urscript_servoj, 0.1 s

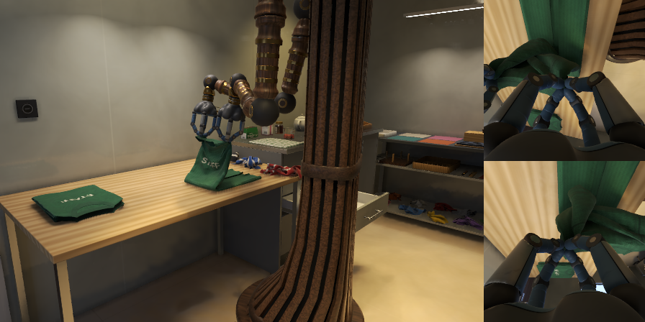R joints -8 6 4 103 13 -103 -108, 597 -139 1052, 9 24 -97, -44 88 18, 6, tips 0 -13 174, 14 0 173, 0 12 173, -9 -3 171. L joints -73 -6 23 116 -7 -101 74, 411 -74 1051, 23 -2 -97, -88 -42 -20, 6, tips 0 14 174, 13 1 173, -2 -11 172, -10 -1 171. Torso joints 690. Base. Camera -351 1412 1319, 41 -89 -22, -91 -42 0
servoj([-0.1457, 0.1078, 0.0714, 1.8039, 0.2332, -1.7937, -1.8770]) # right
rq_move(247) # right
set_thumb([0.000, -0.013, 0.174]) # right
set_index([0.014, 0.000, 0.173]) # right
set_middle([0.000, 0.012, 0.173]) # right
set_ring([-0.009, -0.003, 0.171]) # right
servoj([-1.2796, -0.0967, 0.3983, 2.0234, -0.1252, -1.7643, 1.2877]) # left
rq_move(247) # left
set_thumb([0.000, 0.014, 0.174]) # left
set_index([0.013, 0.001, 0.173]) # left
set_middle([-0.002, -0.011, 0.172]) # left
set_ring([-0.010, -0.001, 0.171]) # left
set_torso([0.690])
set_base([0.000, 0.000, 0.0000])

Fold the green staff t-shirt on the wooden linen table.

servoj([-0.1449, 0.1064, 0.0718, 1.8069, 0.2325, -1.7952, -1.8784]) # right
rq_move(255) # right
set_thumb([0.000, 0.007, 0.159]) # right
set_index([-0.017, 0.000, 0.149]) # right
set_middle([0.000, -0.018, 0.149]) # right
set_ring([0.018, 0.000, 0.149]) # right
servoj([-1.2806, -0.0964, 0.3969, 2.0238, -0.1249, -1.7643, 1.2898]) # left
rq_move(255) # left
set_thumb([0.000, -0.007, 0.159]) # left
set_index([-0.018, 0.000, 0.149]) # left
set_middle([0.000, 0.018, 0.149]) # left
set_ring([0.017, 0.000, 0.150]) # left
set_base([0.001, 0.001, 0.0000])
